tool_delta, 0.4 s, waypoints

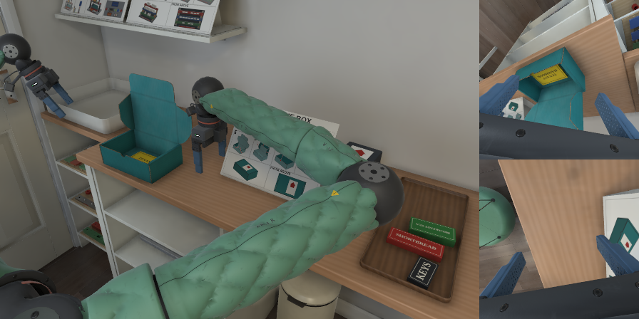R -82 536 900, 0 100 1, 54 0 84, 103. L -558 434 1061, 46 88 8, -21 2 98, 110. Base. Camera 661, 0 51 86, 100 -1 0

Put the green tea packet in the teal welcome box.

R346526501500499501458 L500500500 B500500500
